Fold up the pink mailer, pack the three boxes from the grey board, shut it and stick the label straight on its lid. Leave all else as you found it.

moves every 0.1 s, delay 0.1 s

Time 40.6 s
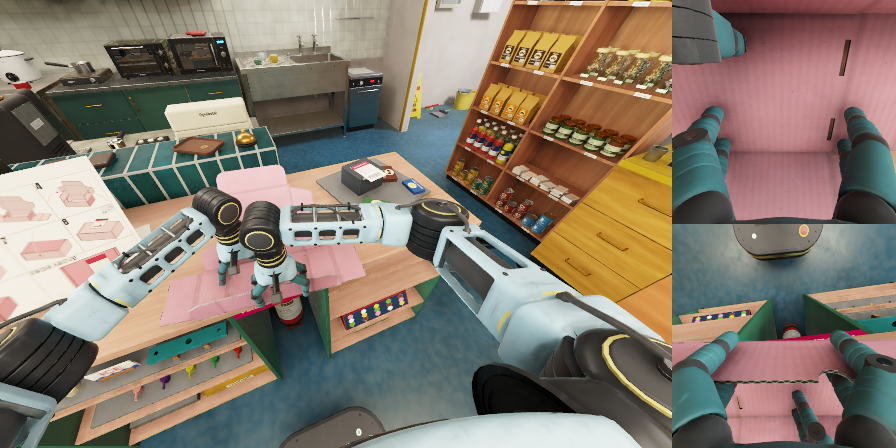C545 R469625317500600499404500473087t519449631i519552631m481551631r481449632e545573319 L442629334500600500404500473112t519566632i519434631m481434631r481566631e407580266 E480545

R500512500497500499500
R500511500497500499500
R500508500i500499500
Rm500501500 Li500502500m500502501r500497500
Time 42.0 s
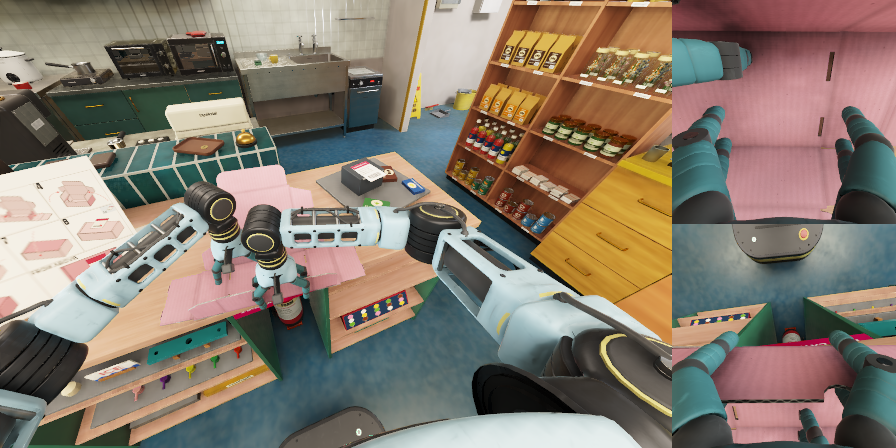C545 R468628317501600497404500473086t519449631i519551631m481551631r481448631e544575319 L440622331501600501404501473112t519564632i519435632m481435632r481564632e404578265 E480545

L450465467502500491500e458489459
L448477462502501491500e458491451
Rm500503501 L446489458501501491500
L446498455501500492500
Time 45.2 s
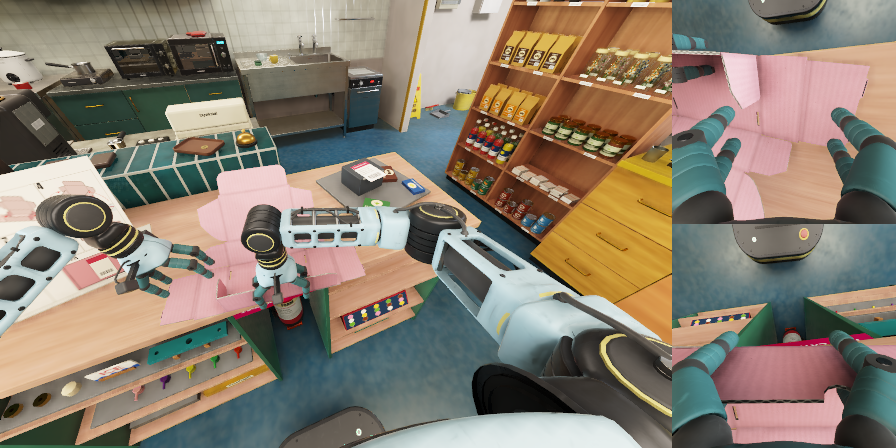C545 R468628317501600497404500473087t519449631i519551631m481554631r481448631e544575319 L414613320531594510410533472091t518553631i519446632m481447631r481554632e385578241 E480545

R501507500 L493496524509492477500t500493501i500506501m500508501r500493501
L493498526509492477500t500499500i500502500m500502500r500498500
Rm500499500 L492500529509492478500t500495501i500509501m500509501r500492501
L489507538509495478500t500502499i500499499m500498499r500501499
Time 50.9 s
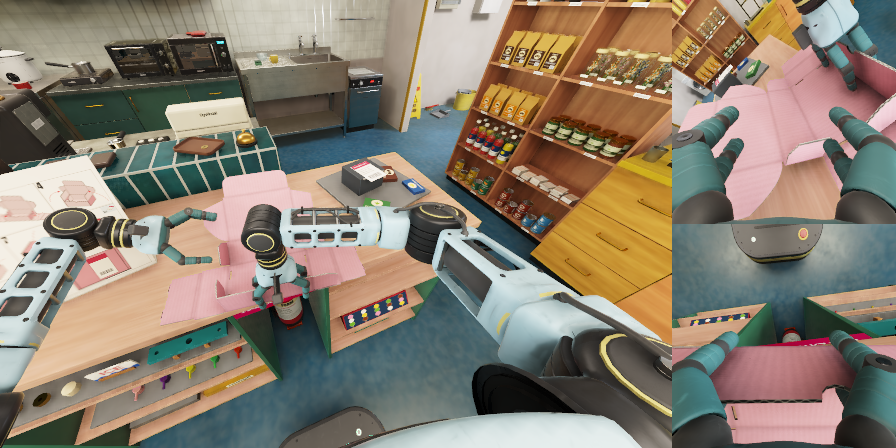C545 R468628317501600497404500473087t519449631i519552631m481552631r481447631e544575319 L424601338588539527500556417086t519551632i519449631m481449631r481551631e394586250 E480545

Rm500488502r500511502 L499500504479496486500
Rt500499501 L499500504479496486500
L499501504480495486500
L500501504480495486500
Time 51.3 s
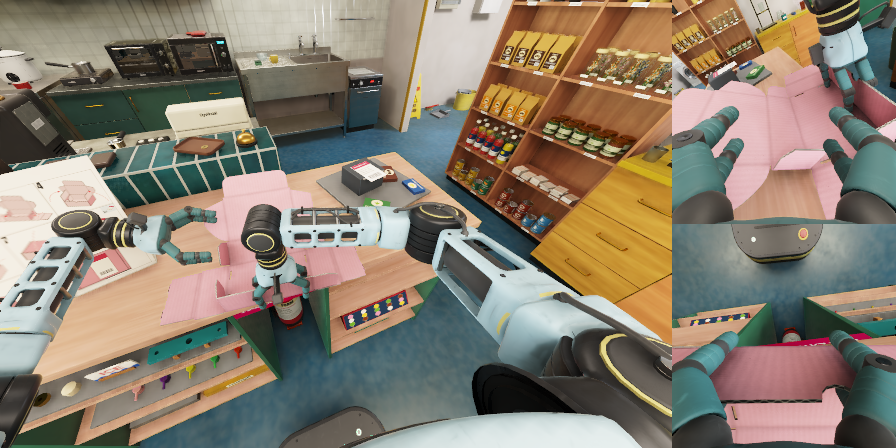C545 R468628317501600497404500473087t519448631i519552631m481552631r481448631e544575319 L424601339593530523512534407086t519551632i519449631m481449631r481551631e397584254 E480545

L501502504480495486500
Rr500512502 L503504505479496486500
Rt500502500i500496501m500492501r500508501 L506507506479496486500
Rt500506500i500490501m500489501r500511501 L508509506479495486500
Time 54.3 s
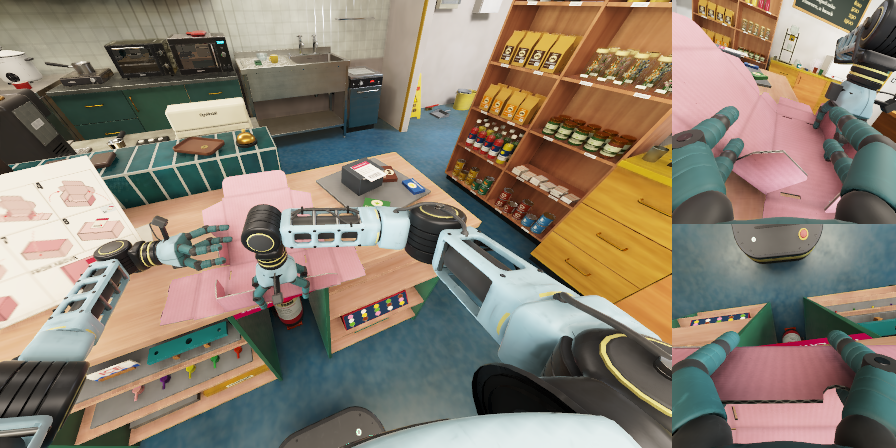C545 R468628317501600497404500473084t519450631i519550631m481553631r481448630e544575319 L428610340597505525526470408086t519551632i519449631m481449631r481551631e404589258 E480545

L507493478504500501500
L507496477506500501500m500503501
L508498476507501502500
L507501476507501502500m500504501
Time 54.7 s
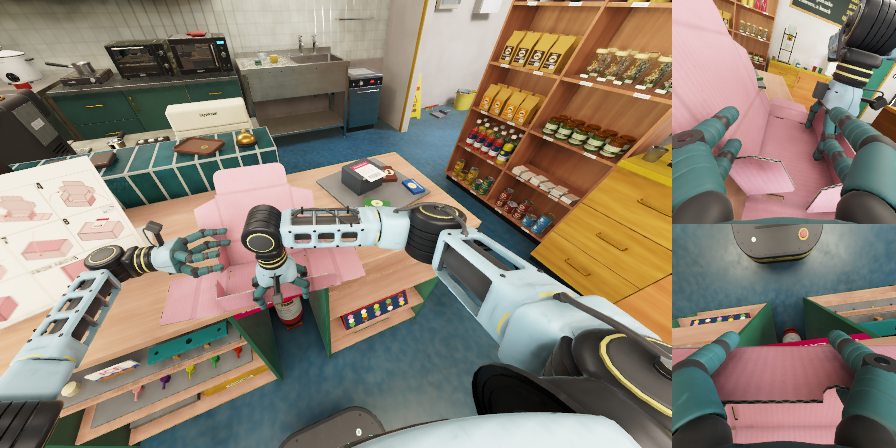C545 R468628317501600497404500473084t519450631i519550631m481553631r481448630e544575319 L430607334596505526526474407086t519551632i519449631m481446630r481551631e399594248 E480545

L507503476507501502500m500504501
L507506476507500501500m500504501
L507508478507500501500
L505508485507500501500
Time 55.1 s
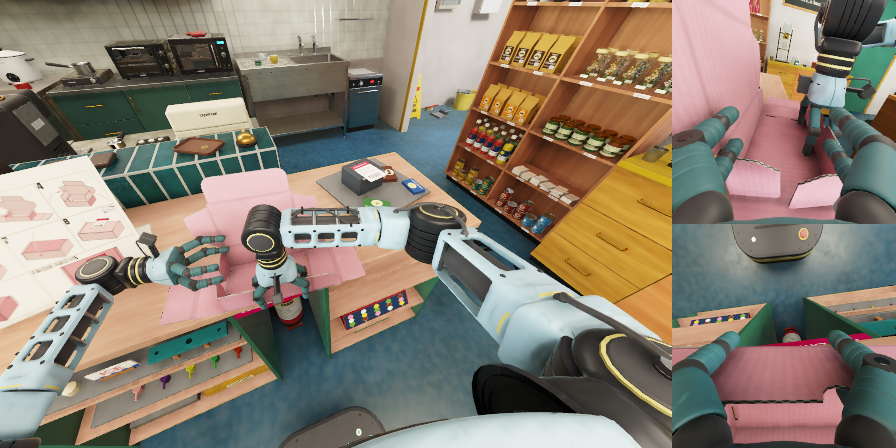C545 R468628317501600497404500473084t519450631i519550631m481553631r481448630e544575319 L432607327596506526527484405086t519551632i519449631m481448631r481551631e396598239 E480545

L502507494506501501500m500504500
L501505500505501501500
L500504502503501501500m500505500
L500504502502500501500
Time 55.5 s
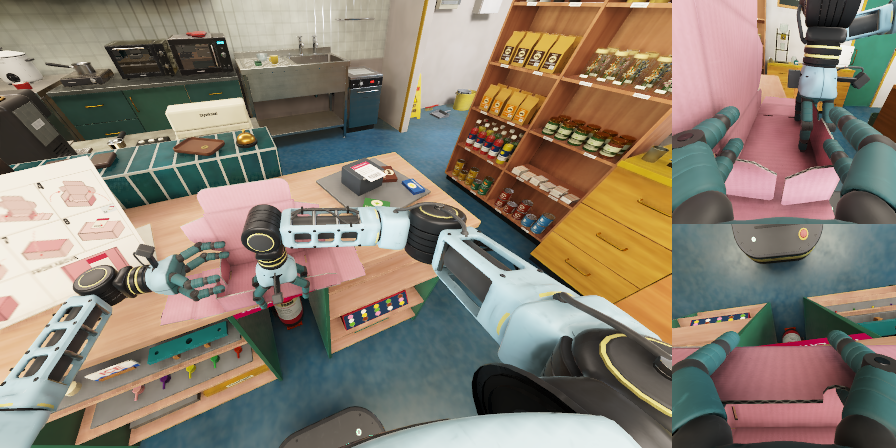C545 R468628318501600497404500473084t519450631i519550631m481553631r481448630e544575319 L433609324596505526527492404086t519551632i519449631m481449631r481551631e396600235 E480545

hold
L501503501501500500500
L501503501
L501504501500500500500m500501500
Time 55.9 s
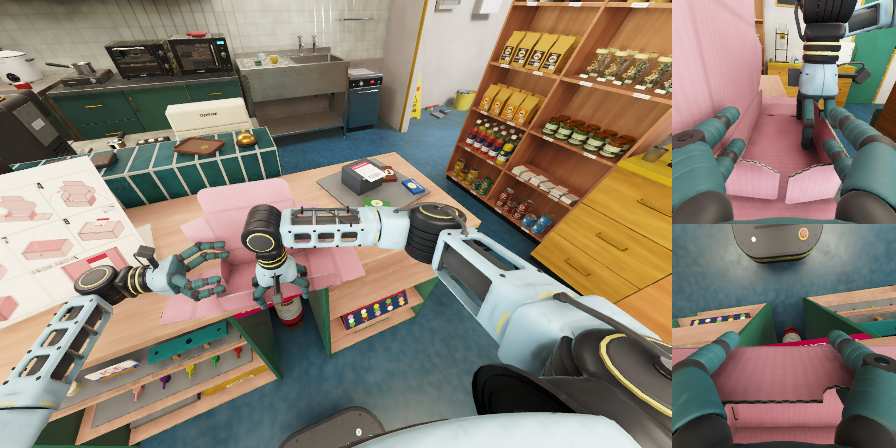C545 R468628318501600497404500473084t519450631i519550631m481553631r481448630e544575319 L433609324596505527527496404086t519551632i519449631m481451631r481551631e396600235 E480545

L501504501500500500500i500500499
L500504500500500501500m500501500
L500504500500500501500m500500501
L500504501501500500500i500499500
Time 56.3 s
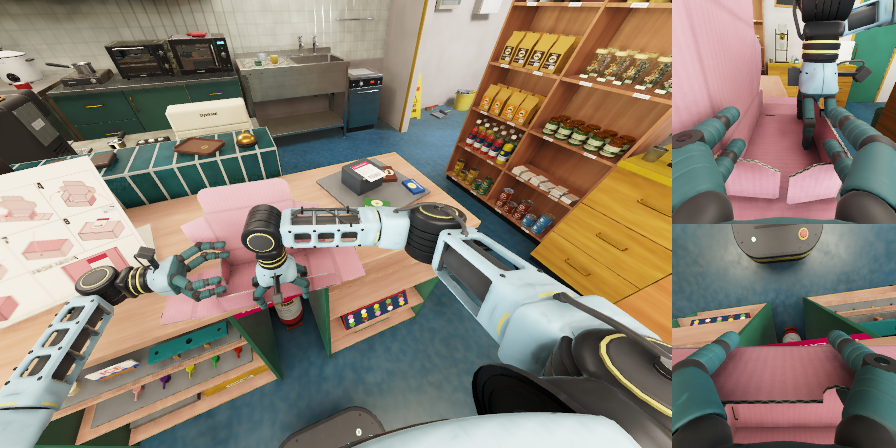C545 R468628318501600497404500473084t519450631i519550631m481553631r481448630e544575319 L433610324596505527527498404085t519551632i519450631m481451631r481551631e396600235 E480545

Lr500501501
L501504501501500500500
R501505500
R502496500499500500500
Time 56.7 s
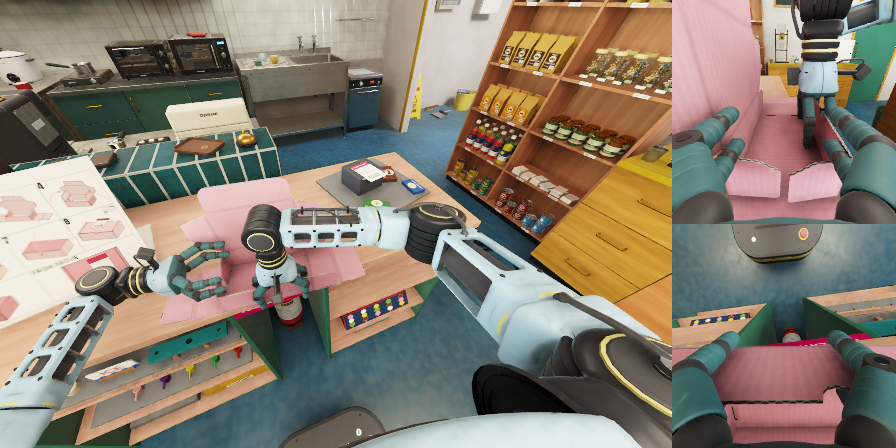C545 R468628318501600497404500473084t519449631i519550631m481553631r481448630e544575319 L433610324596505527527500404086t519551632i519449631m481450632r481551631e397600235 E480545

R502486500501500500500 Lm500501500
R502474500503500501500 Lm500501500
R501464499t500499500i500502500m500499500r500499500 L501504499m500499500r500499500
R501456500m500501500r500499500e498478505 Lm500499500
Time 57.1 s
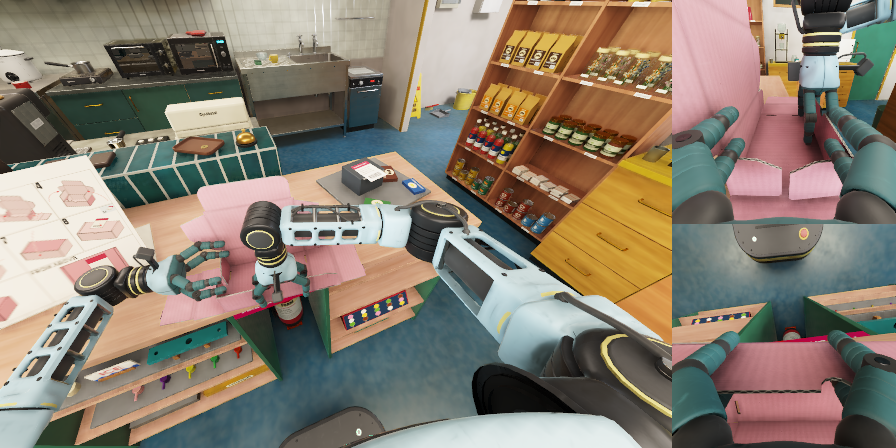C545 R469625317500600498404500473084t519449631i519550631m481551631r481449631e545573319 L433609323596505527527500404086t519551632i519449631m481450632r481552632e397600234 E480545

R502452502501500501500m500501500 Lr500499499
R514460507500500502500
R529472511499500505500
R546485516498500507500
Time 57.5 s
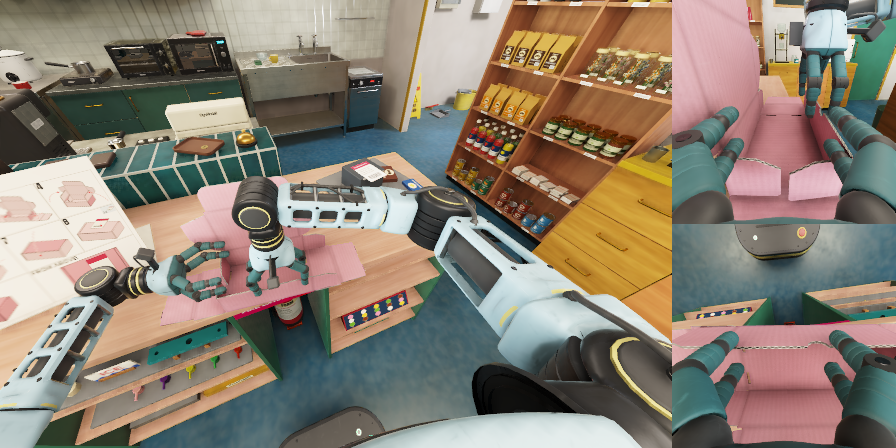C545 R470611318499600500404499473087t519449631i519552631m481551631r481449631e546567321 L433610323596505527527500404086t519551632i519449631m481449631r481551631e397600234 E480545

R556494519497500509500
R562499521497500510500 Lm500500499
R562502520497500510500
R546502515498500507500
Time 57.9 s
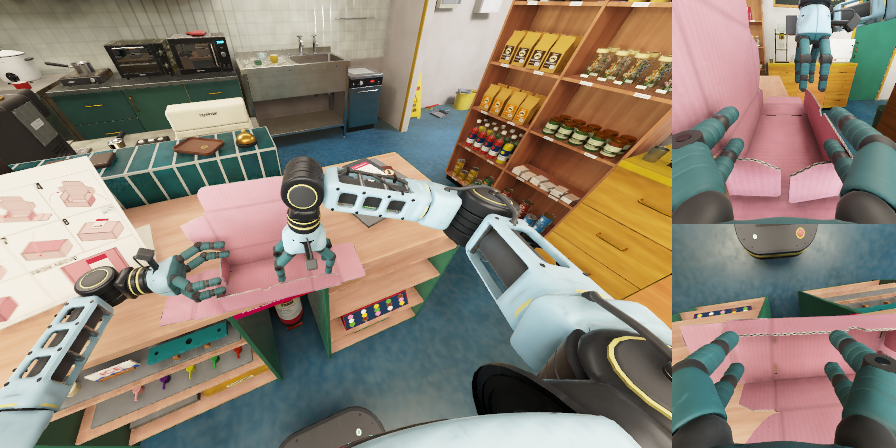C545 R485607324489599497404489474087t519449631i519552631m481552631r481449631e565568320 L433610323596505527527500404086t519551632i519449631m481449631r481551631e397600234 E480545

hold
Lm500501500
Lr500499501
R501500500
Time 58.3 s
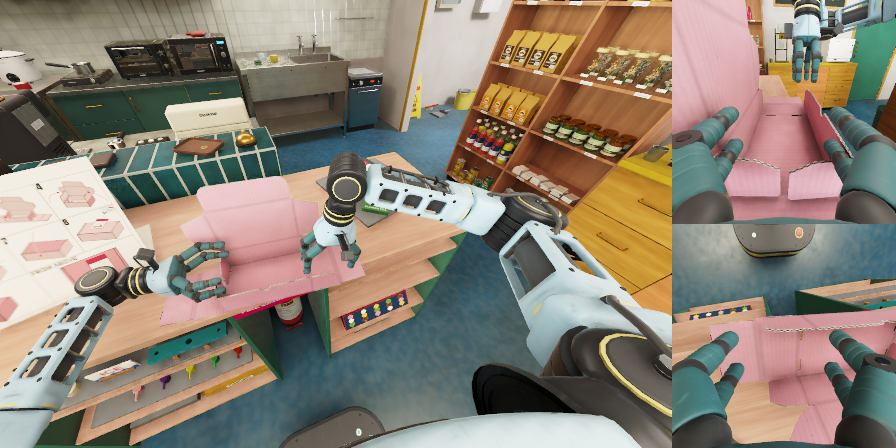C545 R496608327483598496405482474087t519449631i519552631m481552631r481449631e579569317 L433610323596505527527500404086t519551632i519449631m481448630r481551631e396600234 E480545

Lm500501501r500499501
hold
hold
hold
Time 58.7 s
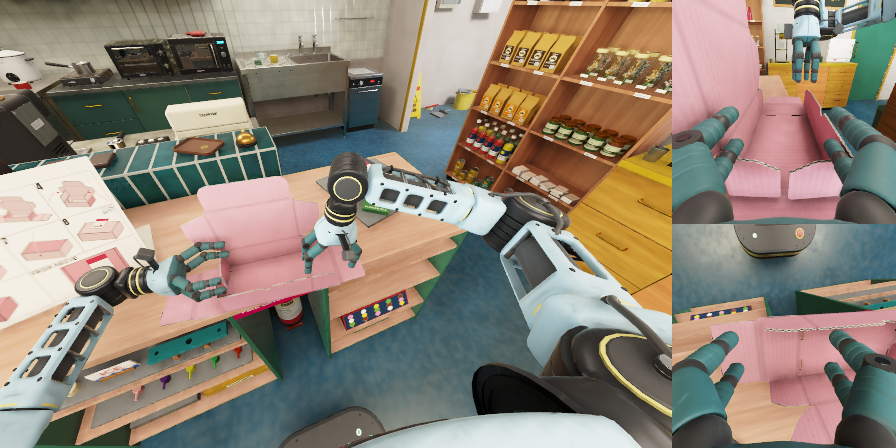C545 R496608327483598495405483474087t519449631i519552631m481552631r481449631e579569317 L433610323596505527527500404086t519551632i519449631m481449631r481551631e397600234 E480545

R516505500500500501500
R531510499499500502500
R539516499499500503500
R537520499499500503500
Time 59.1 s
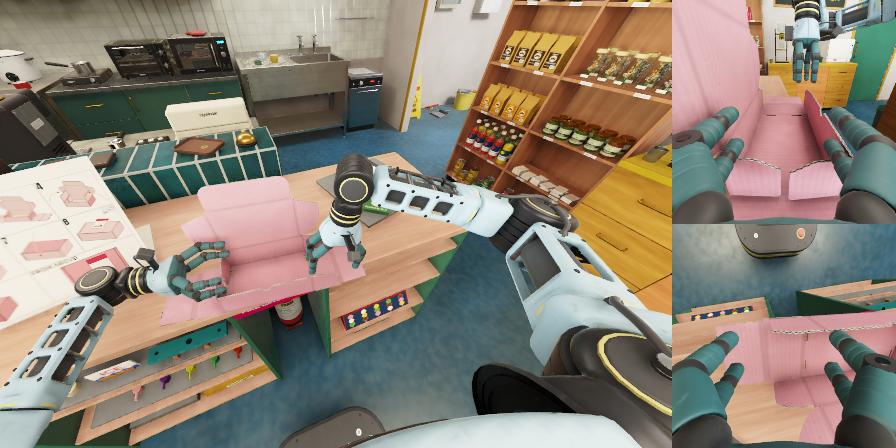C545 R500609327482598495405482474087t519449631i519552631m481552631r481449631e583569315 L433610323596505527527500404086t519551632i519449631m481449631r481551631e397600234 E480545

R526527499 Lm500501500
R513531501 Lr500499500
R502528509
R495520519e491504505
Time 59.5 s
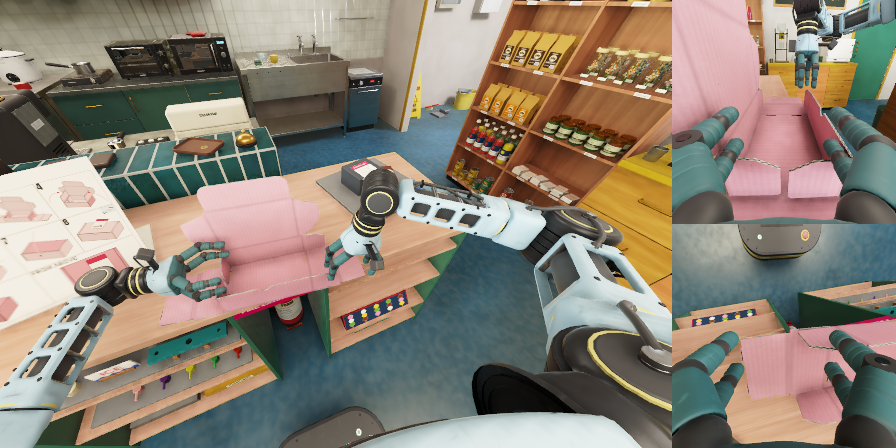C545 R509617327480598494406479474087t519449631i519552631m481552631r481449631e593570309 L433610323596505527527500404086t519551632i519449631m481449631r481551631e396600234 E480545

R489511525
R483505527 Lm500502500
R477501523
R471500518
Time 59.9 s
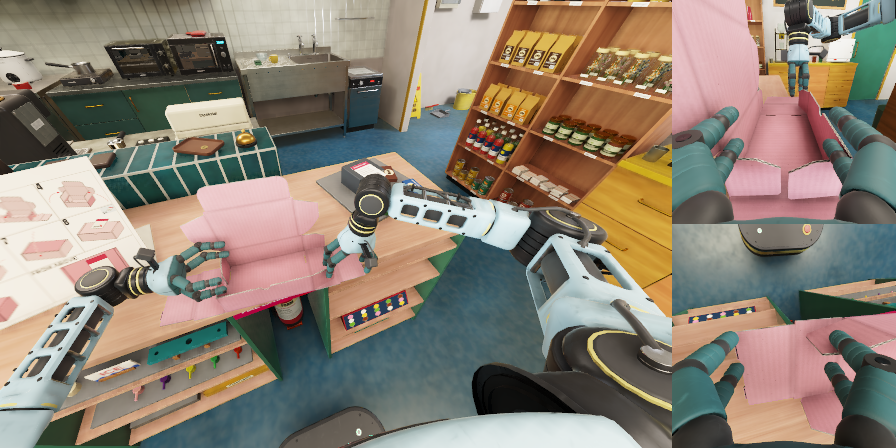C545 R506622334480598494406479474086t519449631i519551631m481552631r481449631e589571311 L433610323596505527527500404086t519551632i519449631m481449631r481550631e396600234 E480545

R467500510i500501499
R465499502 Lr500501499
R466499493i500502499
R469499486i500504499
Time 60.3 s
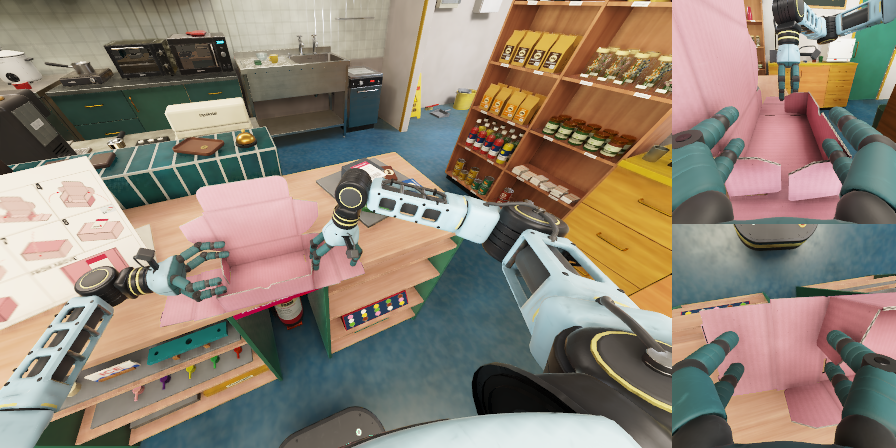C545 R497622339480598494406479474084t519449631i519549631m481552631r481449631e579573315 L433610323596505527527500404086t519551632i519449631m481450631r481550631e396600234 E480545

R475500482 Lm500500501r500502500
R482500481i500505500
R488500482i500505500
R494500487
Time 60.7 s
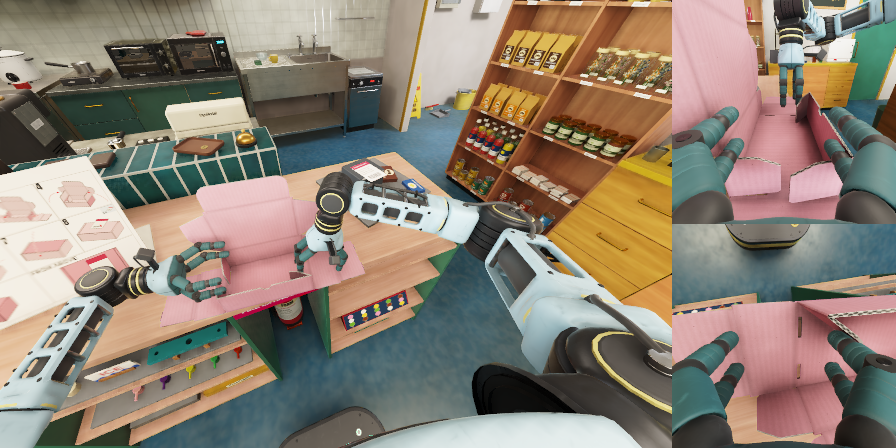C545 R488622333480598494406479474086t519449631i519551631m481552631r481449631e572575317 L433610323596505527527500404086t519551632i519449631m481449631r481552631e397600234 E480545

R505497503
R516493519 Lr500499500
R522480525
R527470521 Lr500498500
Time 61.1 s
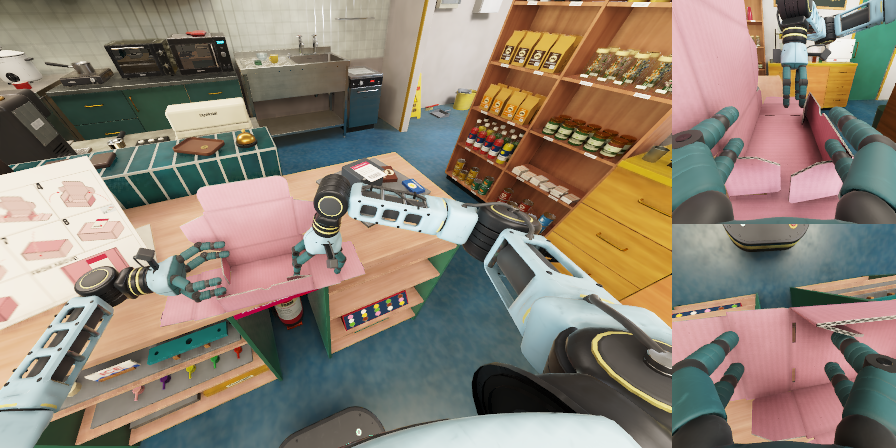C545 R489621333480598494406479474089t519449631i519554631m481552631r481449631e573574317 L433610323596505527527500404086t519551632i519449631m481448632r481552631e397600234 E480545

R539470513i500499500 Lm500502499
R551479510i500498500
R551491516e537488486 Lr500498501
R542501527 Lm500501500
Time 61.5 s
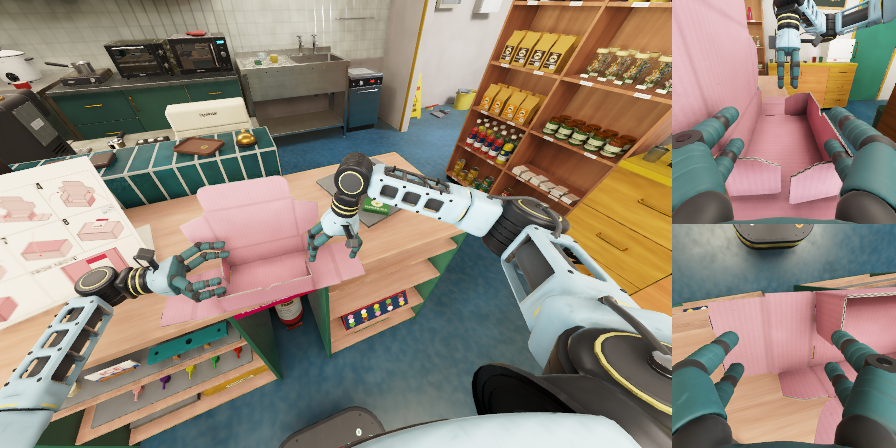C545 R500613339480598495406479474088t519449631i519553631m481552631r481449631e582570315 L433610323596505527527500404086t519551632i519449631m481449631r481551631e397600234 E480545

R525510542
R510517551
R496521548
R486523538
